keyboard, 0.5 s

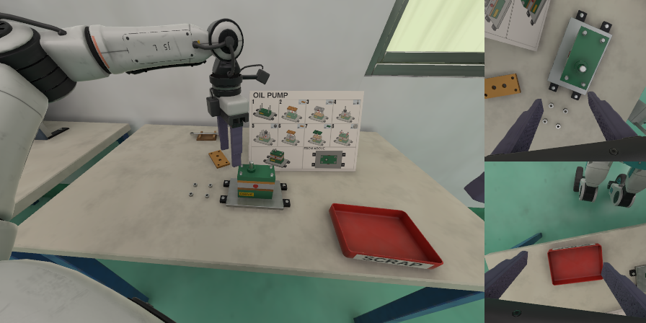R 370 157 112, -1 100 0, -92 -1 40, 128. L -35 269 378, 0 100 0, 44 0 -90, 77. Base. Head 24 38. Camera 430, 0 62 78, 100 0 0

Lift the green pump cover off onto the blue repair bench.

L> d70 r2 s12 e27
